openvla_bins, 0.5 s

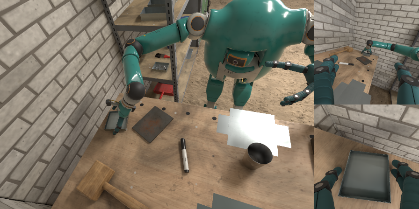R -199 72 768, -51 53 68, -10 -82 56, 117, tips 0 -68 146, 12 66 147, -12 66 147. L 386 -74 507, -98 11 18, 0 -87 50, 126, tips 0 75 145, 12 -74 147, -12 -74 147. Camera 640, -14 -60 -79

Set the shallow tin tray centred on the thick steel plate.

126 130 130 128 128 128 231 128 131 129 128 125 128 128 125 128 128 128 128 128 128 128 255 128 128 128 128 128 128 128 128 128
